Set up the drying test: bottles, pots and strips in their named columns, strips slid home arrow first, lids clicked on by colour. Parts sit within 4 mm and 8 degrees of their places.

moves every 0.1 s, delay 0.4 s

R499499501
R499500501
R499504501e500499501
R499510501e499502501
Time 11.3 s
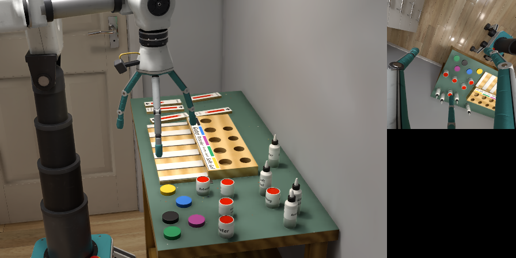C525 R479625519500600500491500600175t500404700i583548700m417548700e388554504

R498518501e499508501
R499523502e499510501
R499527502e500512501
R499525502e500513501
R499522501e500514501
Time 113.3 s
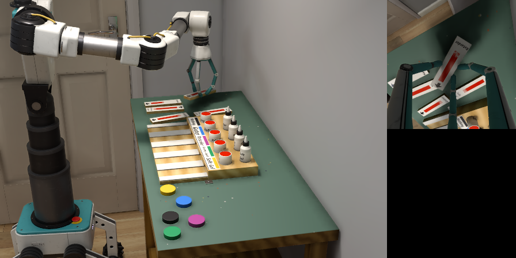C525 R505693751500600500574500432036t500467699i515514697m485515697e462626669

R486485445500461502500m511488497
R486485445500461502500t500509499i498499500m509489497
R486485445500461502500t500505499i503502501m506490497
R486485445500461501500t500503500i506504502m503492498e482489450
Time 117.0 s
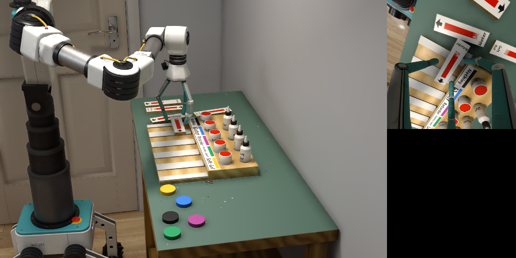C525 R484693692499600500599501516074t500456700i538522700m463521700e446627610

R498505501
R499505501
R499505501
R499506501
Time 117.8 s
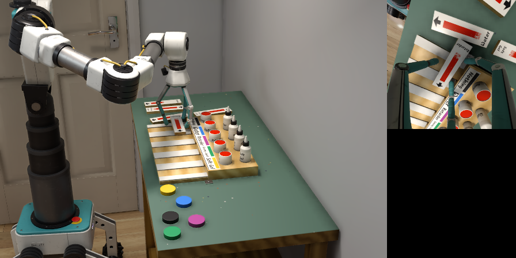C525 R484698692500600500599500516074t500456700i538522700m463521700e446629610

R499498501m499501500
hold
R499498500
hold
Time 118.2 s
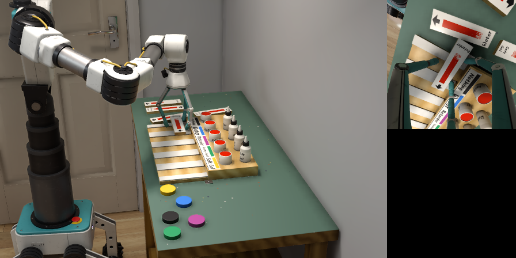C525 R485700693501600499599499516074t500456700i538522700m463521699e446630610

hold
hold
Rt500505500i496497500m504498500
Rt500511500i491495500m509495500
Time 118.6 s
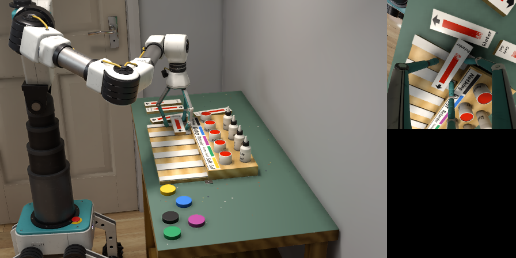C525 R485700692500600499599500516074t500456699i538522700m462522699e446630610

Rt500512500i490494500m510494500
Rt500512500i499500500m510494500
R499499500500500500500t500501500i496499499m501499500
Rt500503499i491495498m505497499
R499499501t500507497i484492496m510493497
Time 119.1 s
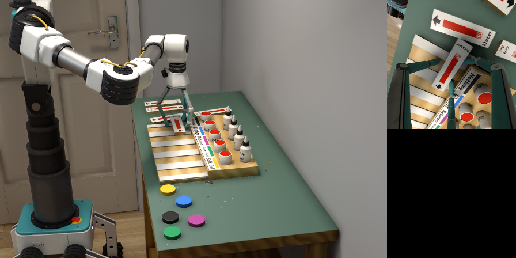C525 R484700692500600500599500516070t500459700i536521700m464521699e446630610

Rt500509497i484491496m512493496
R496495498500495500500m510493497
R490487493500486500500t500513498i493494499m511490497
R484481487500475501500i496495500m509489498
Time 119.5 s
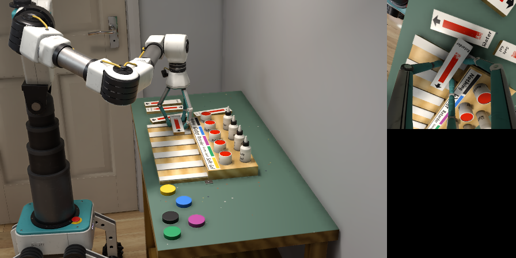C525 R485700693500600500599500516058t500468700i535520700m471517700e445630610

R477482479500467501500i497494500m508488498
R475487472500464502500t500511498i496493499m507487498
R475491467500462502500
R480495464500462502500i496493499m507486497
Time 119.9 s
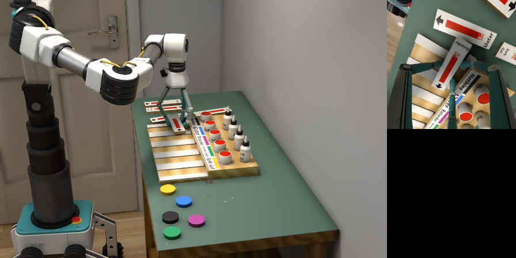C525 R483699692500600500598500522048t500469699i525516698m476517698e445630609

R485498461500462502500
R493500460501462502500i498493499m507487497
R502500459501462502500e473489474
R509501460501462502500e477489479
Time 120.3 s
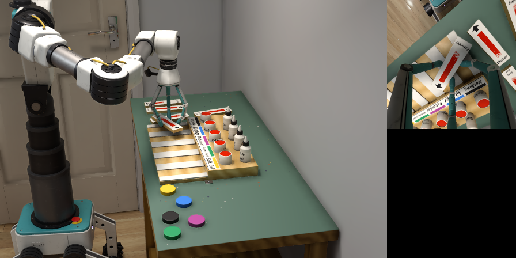C525 R475694682499600500579501561048t500469699i526516699m476516699e438626599

R515502462501462502500i499493499m507487497
R519505466501462501500
R520510472501464501500
R515511480501471501500t499513497i500493499m507488497
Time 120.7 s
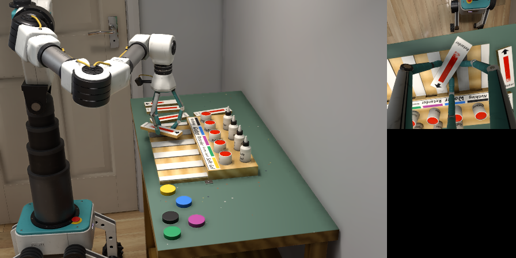C525 R472694668497600500542501591048t500468699i525515699m475515699e428623589

R508507489500483500500
R503502496
hold
hold
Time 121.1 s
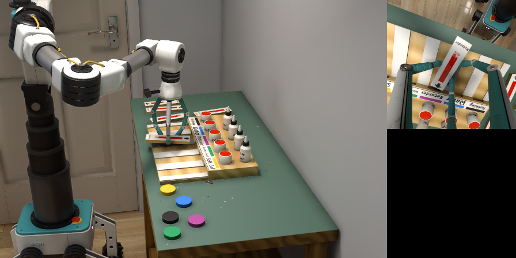C525 R478696655495600500497500600048t500468699i526515699m475515699e423621585

hold
hold
hold
R500499501500501501500
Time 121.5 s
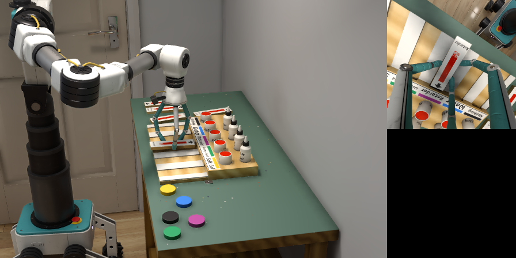C525 R481698651495600499482500598048t500467699i527514699m476515699e423621584

R501500502500502502500
R502502502
R502504502
R502504501
R503502502
R505500502
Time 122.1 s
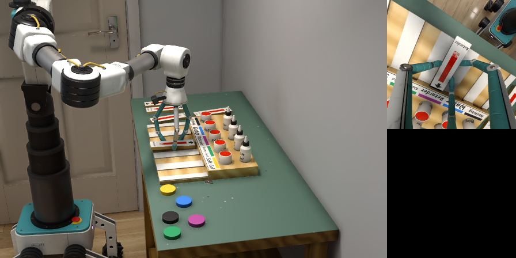C525 R481698652493600500483499599048t500467699i527514699m476515699e423621585

R506499503
R506499502t499514497m504489498
R499499500
R498499500
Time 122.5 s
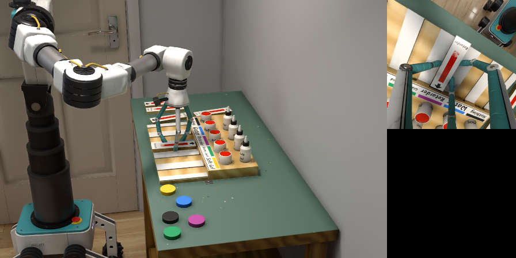C525 R482700652493600500484499599048t500467699i527514699m476515698e424622586

hold
hold
hold
hold
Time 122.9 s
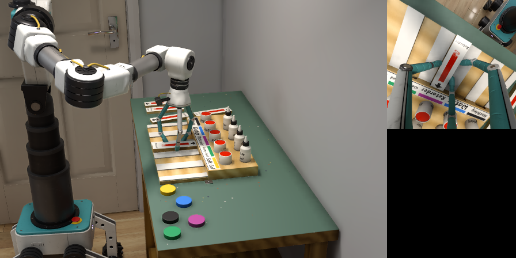C525 R483700652493600500484499599048t500467699i528514699m477514698e425622586

Rt500510498i499496499m503493499
Rt500503500i500499500m501498500
Rt500499500i501500500m499500500
Rt500499500i501501500m499500500
Rt500498500i502501500m498500500
Rt500498500i503501500m497501500
Rt500494500i506503500m491504501
Rt500487500i509506500m483508501
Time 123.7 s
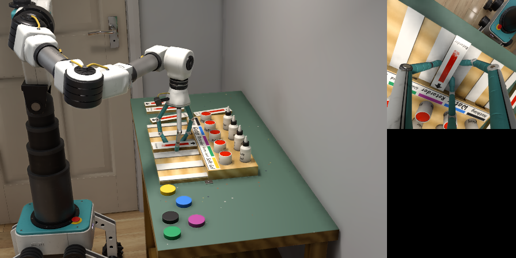C525 R483700652493600500484499599050t500465700i528515699m477516698e425622586

Rt500488500m481509502
Rt500496500i505504501m482508502
Rm486506501
Ri501501500m489505501
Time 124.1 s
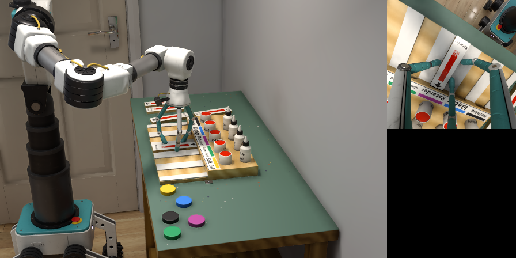C525 R483700652493600500484499599059t500461700i533517699m473517698e425622586

R498501501m491504501
R491500500500500497500
R482499498500500494500m495502501
R473499497500500494500m498501501
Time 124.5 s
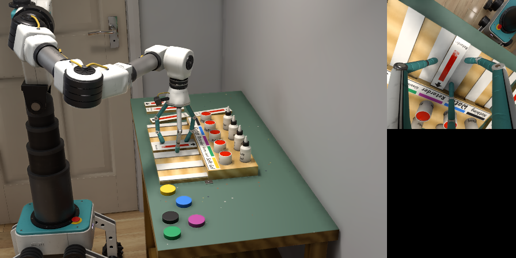C525 R483699652493600500484499599080t500454700i539522700m458524699e425622586

R469499496500498497500m503500501
R475499495500491499500m507497500
R483499495500484499500m508497499
R492499495500479499500m506497499
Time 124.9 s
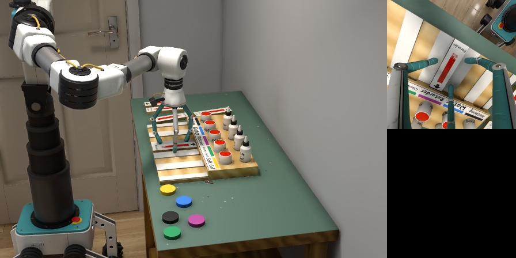C525 R480700651498600500484500599084t500454700i539522699m452526700e422622584

R498499497500477499500
R505499498500477499500
R510499499500479498500
R512499501500486499500
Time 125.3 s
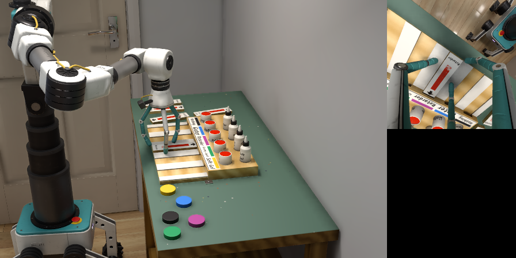C525 R472700649501600500472500596079t500454700i539522699m459523699e414621579

R512499502
R511499503
R509498503
R505498502
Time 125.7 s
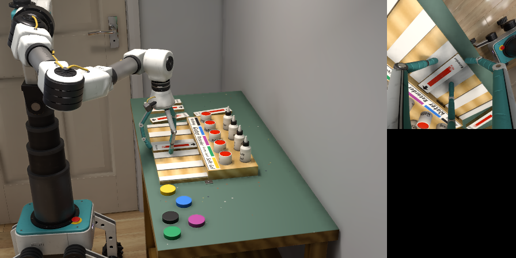C525 R474700648502600500447501585078t500454700i539522699m460523699e413621578

hold
hold
hold
R497498501
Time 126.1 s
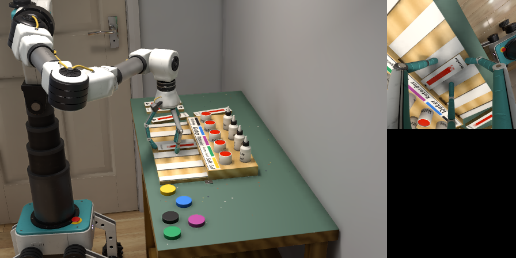C525 R478700649502600501444501583078t500454700i540522699m460523699e416621580

R495496501500502499500t500505499i494497499m506497499
R495490505500513499500t500510499i488494499m512493499
R496485510500526500500t500513498i485492498m515491498e504495502
R498484518500535501500t500497501i503502501m496502501e511496506
R498488523501538501500m491505501
R498492526501538500500
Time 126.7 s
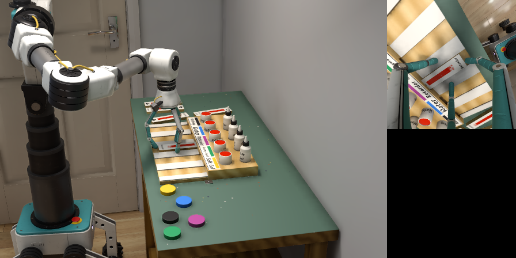C525 R478699649502600500445501583076t500455699i539522699m461522699e416621580

R498495526501538500500
R498497527500538500500
R498498527500538501500
R498498527501539501500
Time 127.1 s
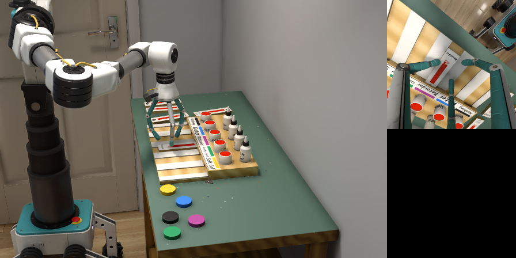C525 R477695653502600500473501596061t500461699i531518699m469518699e419620582

R498499527501539500500
R498499527501539500500e515505514
R498500527500538500500e516504515
R498500527500538500500
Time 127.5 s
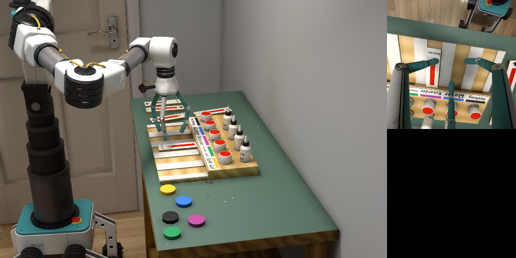C525 R477694662502600500520500598074t500456700i538522700m462522699e426623587

R498500527500538500500
R497500527501538500500
R498500527501538500500
R498499527501539500500
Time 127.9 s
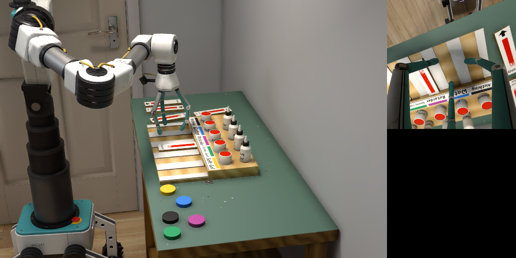C525 R477694673501600500568499573074t500456700i538522700m462522699e432625593

R498499527500539500500
R498500527500539500500
R498500527500538500500e512506519
R498500527500538500500e511506518
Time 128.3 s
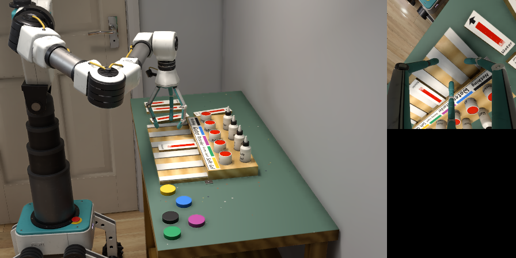C525 R476694682501600500594499534074t500456700i538522700m462522699e438628600

R498500527500538500500e511506519
R498500527500538500500
R498500527500538500500
R498500527500539500500
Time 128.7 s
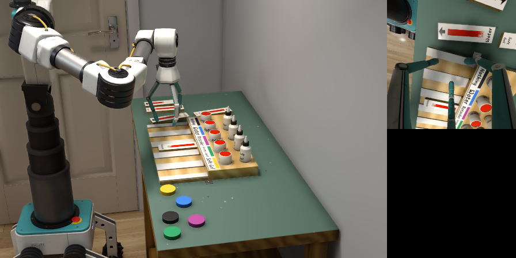C525 R476695692500600500599500486074t500456700i538522700m462522699e443631607

R497500527500539499500
R498499526500538499500
R498499524500535499500
R498500517500524500500
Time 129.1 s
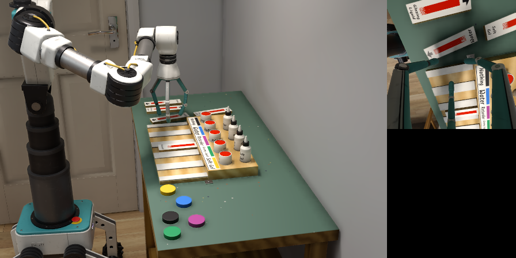C525 R476695701500600499582500442074t500456700i538522700m462522699e448634616

R498500509500512500500
R499499503
hold
hold
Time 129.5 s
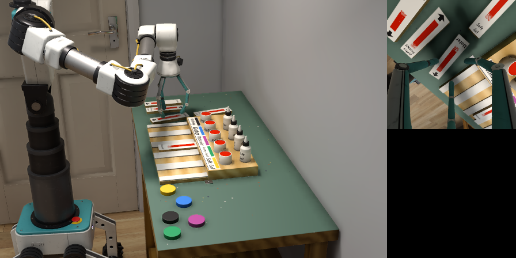C525 R475695710500600499551499414074t500456700i538522700m462522699e451637624

R499509500
R499518500e496506496
R499523500
R499520501
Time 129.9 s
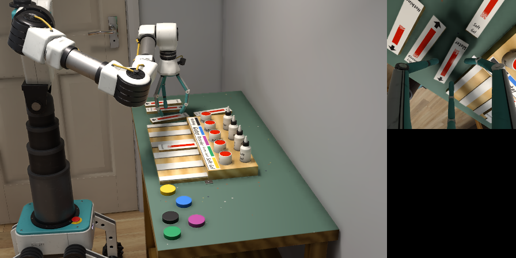C525 R475695713500600500537500407074t500456700i538522700m462522699e452638626

R499513501
hold
R499500501
hold
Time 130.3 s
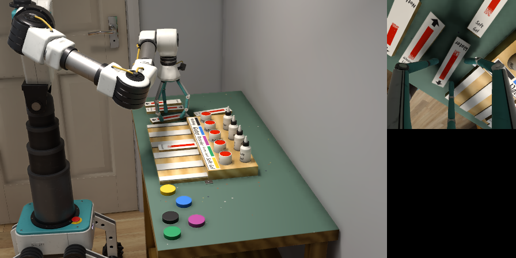C525 R475702713500600500537500407074t500456700i538522700m462522699e451640626

hold
Rt500506500i495497500m505498500
Rt500511500i490494500m510495500
R499499501t500512500i490494500m510494500
Rt500512500i490494500m510494500
Rt500504499i496498499m503498499
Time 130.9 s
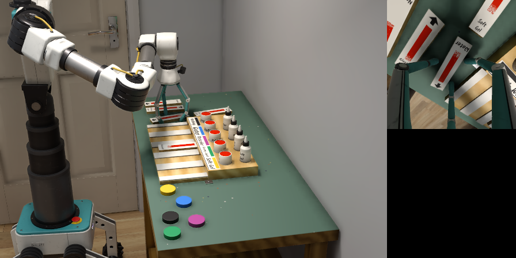C525 R475704713500600500537500407074t500456700i537522699m462522699e450642626

R499499501500500500500t500507498i492495498m507495498
Rt500511496i488492496m512492496
Ri488491497
R499493501500498500500t500513498i489490497m511492498
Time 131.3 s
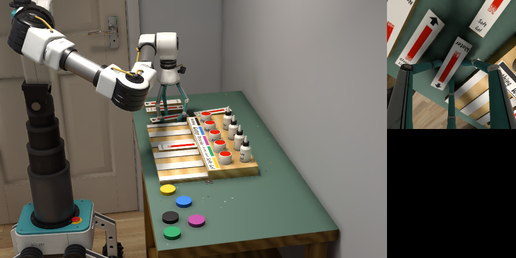C525 R475704713500600500537500407052t500467700i528517700m472517700e450642626

R499482500500496500500t500513498m508491499
R498473499500488500500t500512498i491490497m507491498
R496471498500477500500i492490497
R493475495500467501500
